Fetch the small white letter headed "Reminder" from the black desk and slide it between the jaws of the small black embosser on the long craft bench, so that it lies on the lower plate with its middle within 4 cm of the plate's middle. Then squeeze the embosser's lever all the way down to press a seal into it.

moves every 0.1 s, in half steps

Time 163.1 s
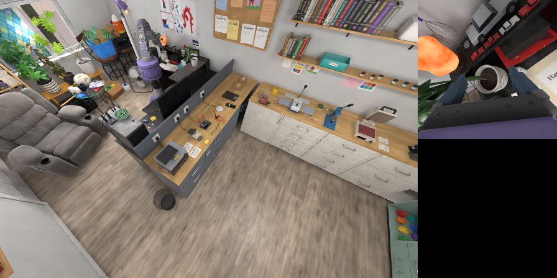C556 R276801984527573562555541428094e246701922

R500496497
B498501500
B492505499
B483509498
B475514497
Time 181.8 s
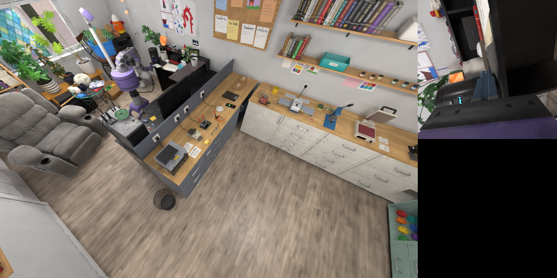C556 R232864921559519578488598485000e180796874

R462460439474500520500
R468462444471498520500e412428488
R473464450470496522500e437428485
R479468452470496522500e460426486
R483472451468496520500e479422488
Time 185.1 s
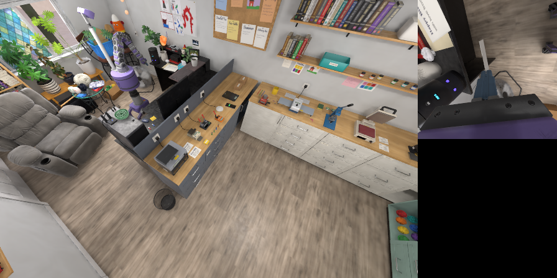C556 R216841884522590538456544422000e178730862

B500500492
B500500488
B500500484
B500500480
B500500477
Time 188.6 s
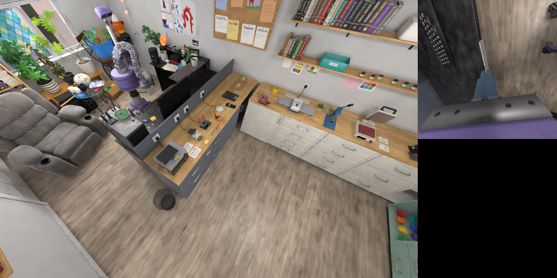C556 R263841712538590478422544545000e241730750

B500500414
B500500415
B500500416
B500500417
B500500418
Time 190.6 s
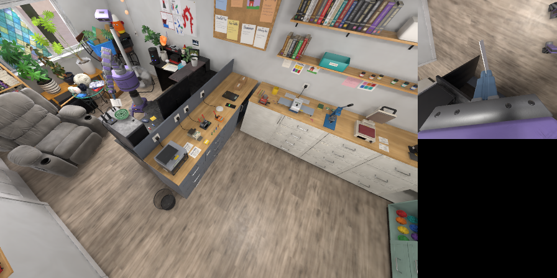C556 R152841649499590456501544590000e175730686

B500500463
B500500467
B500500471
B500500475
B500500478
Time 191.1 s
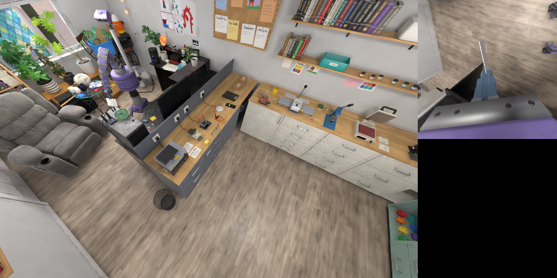C556 R137841651494590457512544589000e164730684

B500500482
B500500487
B500500492
B500500495
hold
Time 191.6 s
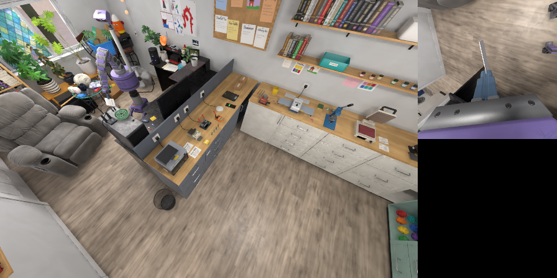C556 R131841652492590457516544588000e160730684

hold
hold
hold
B503499500
B507498501
B510497502
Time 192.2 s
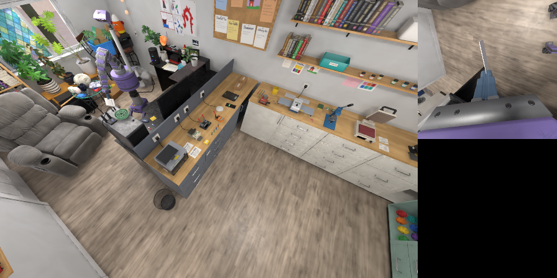C556 R131841650492590457516544588000e160730683

B513496503
B517495504
B521494505
B524493505
B527492506
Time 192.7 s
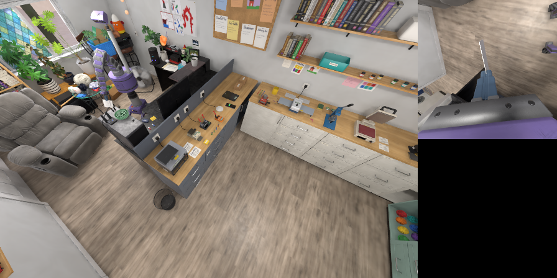C556 R128841641493590457515544589000e156730674

B530491507
B533491507
B537490508
B540489509
B543487510
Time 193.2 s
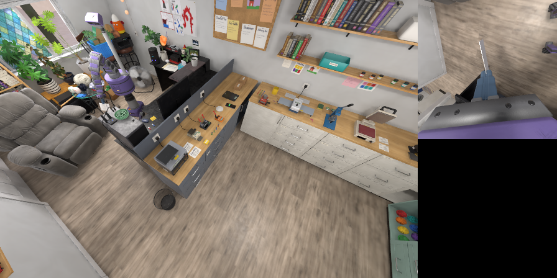C556 R124841622494590456512544589000e151730656

B545487510
B548486510
B551485511
B553485512
B556485512
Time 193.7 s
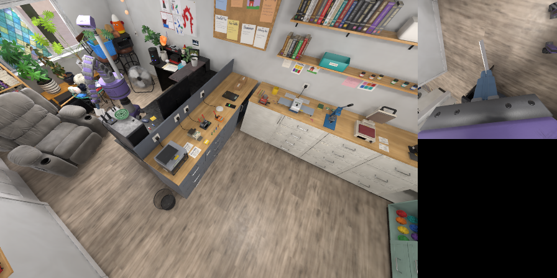C556 R118841596496590456509544589000e144730631

B558484512
B560483513
B562482514
B563482514
B566482514
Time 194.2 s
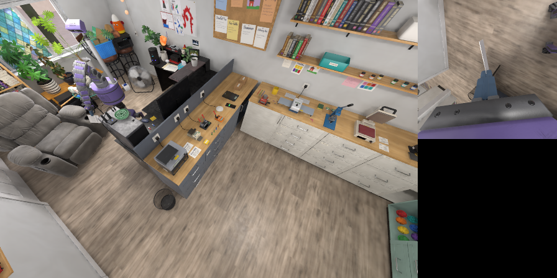C556 R112841564498590456504544590000e136730600

B568481515
B568481515
B570480515
B571480516
B571480516
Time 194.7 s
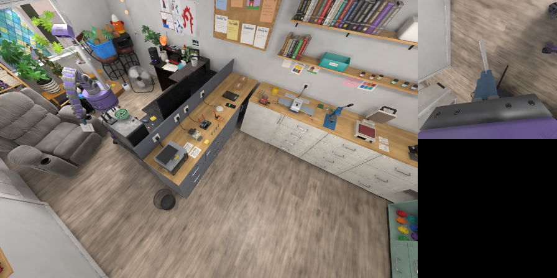C556 R107841526500590456499544590000e129730564

B571480516
B573480516
B574480516
B574479516
B573479516
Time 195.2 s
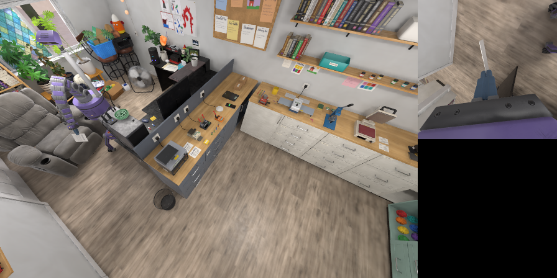C556 R105841486503590456493544590000e125730525

B574479516
B573480516
B572480516
B571480516
B571480515
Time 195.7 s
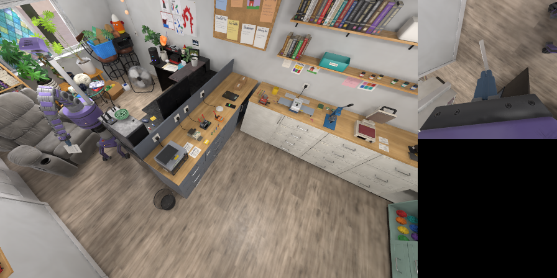C556 R105841447506590456488544589000e122730487

B570481515
B569481515
B567481515
B566481515
B565482514
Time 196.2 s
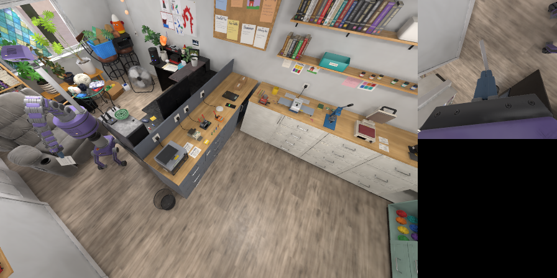C556 R107841409508590457483544588000e122730450

B563482514
B560483513
B558484513
B556484512
B554484512
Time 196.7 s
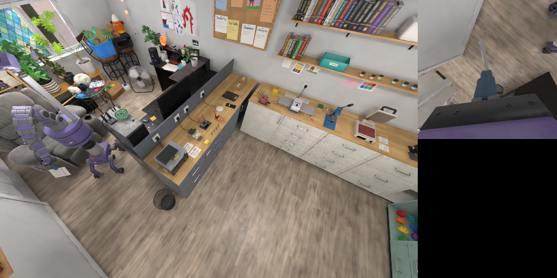C556 R111841377510590457479544587000e124730419

B552485511
B549486511
B546487510
B543488509
B540489509
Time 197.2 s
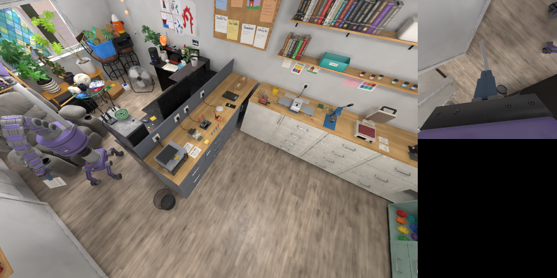C556 R115841351512590458475544586000e126730393

B537490508
B534490507
B531491507
B527492507
B524493506
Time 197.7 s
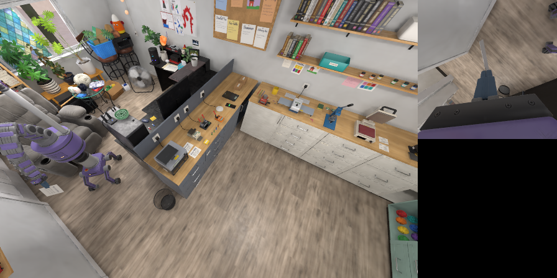C556 R119841333513590458473544586000e129730376

B521494504
B518495503
B514496503
B511497503
B507498502
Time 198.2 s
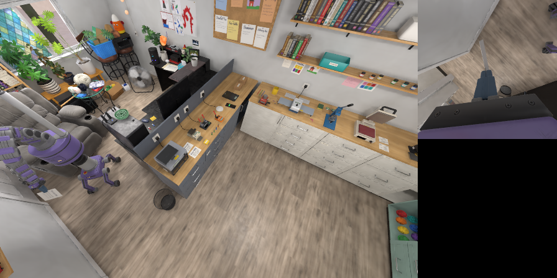C556 R120841324514590458471544585000e130730367

B503499501
hold
hold
hold
hold
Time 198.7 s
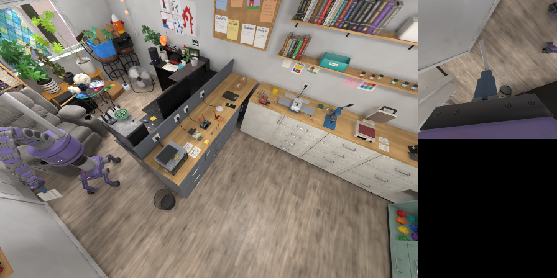C556 R121841323514590458471544585000e130730366

hold
B501500500
B504500501
B507500503
B511500504
B514500505
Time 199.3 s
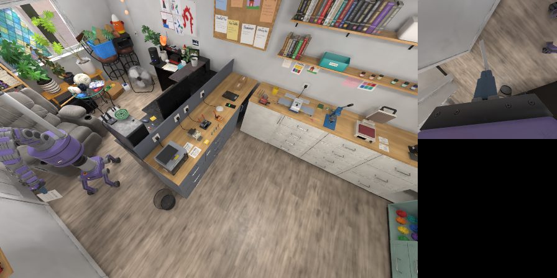C556 R122841321514590458471544585000e132730364

B518501507
B522501508
B525501509
B528500510
B532500512
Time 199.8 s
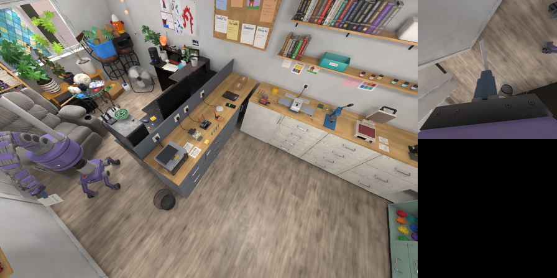C556 R131841311515590459468544584000e138730354

B535501513
B538501514
B541501515
B544502516
B547502517
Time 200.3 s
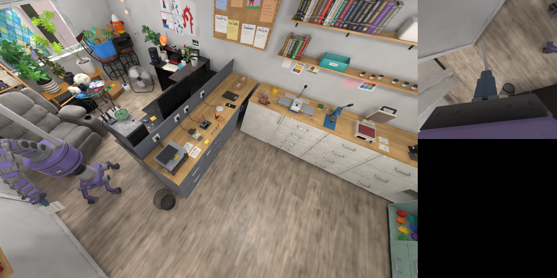C556 R145841294518590460464544582000e151730337

B550501518
B553501520
B555502521
B557502521
B560502522
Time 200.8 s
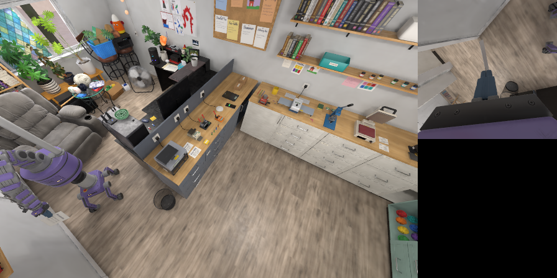C556 R167841272521590461458544579000e169730316

B563502523
B564502523
B565503524
B568503525
B569503526
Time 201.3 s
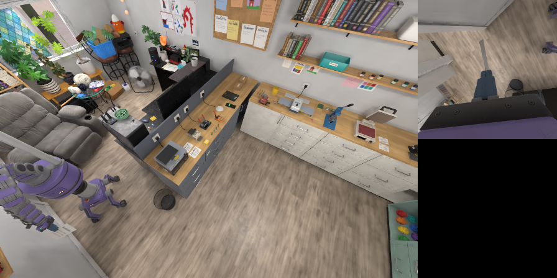C556 R195841248524590463451544575000e194730292

B570502526
B572502526
B574503527
B574503527
B575503527
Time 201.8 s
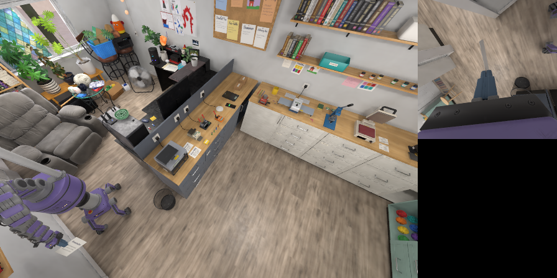C556 R229841224528590466443544570000e223730267

B576503528
B576503528
B576503528
B575503528
B576503528
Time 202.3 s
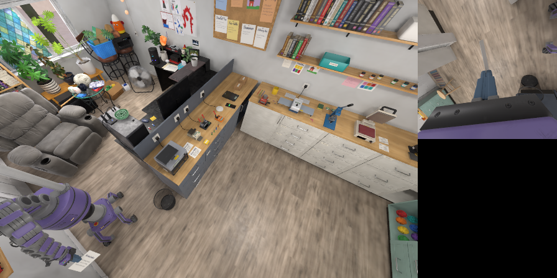C556 R267841202531590469436544563000e257730245

B576503528
B576503528
B575503528
B575503527
B573503527
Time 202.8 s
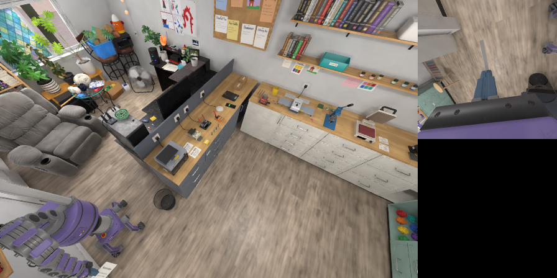C556 R307841185534590473430544556000e292730227

B572503527
B571503526
B569503525
B567502525
B566502525
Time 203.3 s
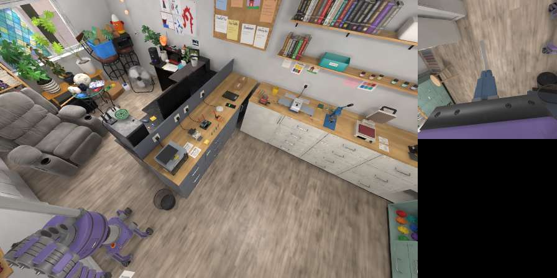C556 R342841175537590476425544550000e327730213

B565502524
B563502523
B560502522
B557502521
B556502520
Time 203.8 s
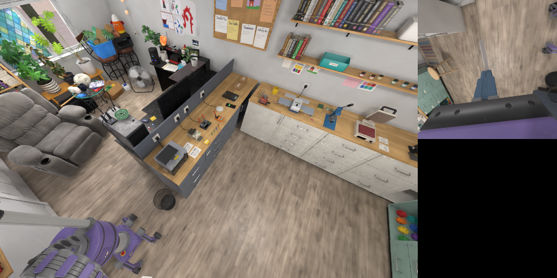C556 R381841166539590479421544542000e359730204

B554502519
B550502518
B548502518
B545501517
B541501516
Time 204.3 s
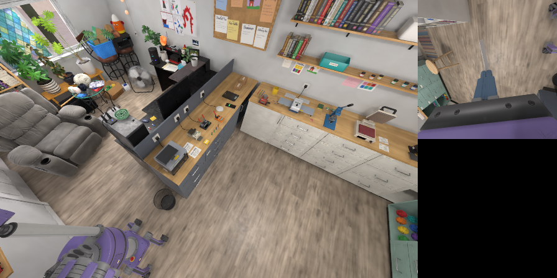C556 R410841163540590482418544536000e385730199

B539501514
B536501513
B532501512
B529501511
B526501509
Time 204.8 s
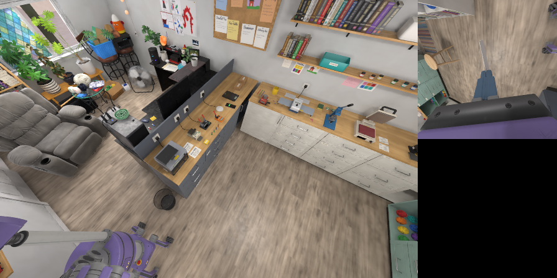C556 R429841161541590484416544532000e403730196

B522500508
B519500507
B515500506
B512500504
B508500503
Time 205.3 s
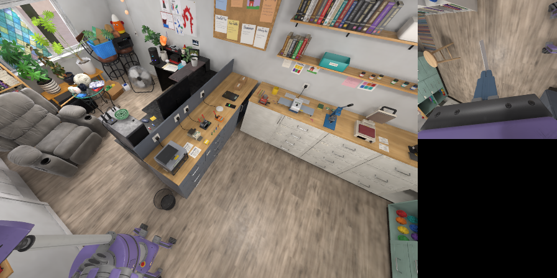C556 R440841161541590485415544530000e412730195

B505500502
hold
hold
hold
B501500500
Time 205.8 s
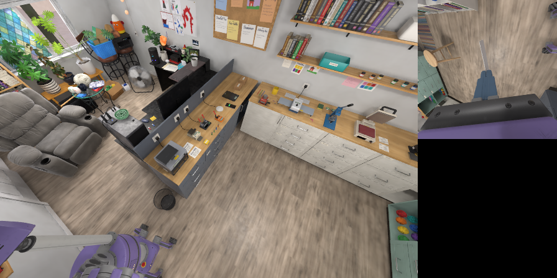C556 R441841161541590485415544530000e413730195

B503500501
B506501502
B509502503
B513502503
B517502504
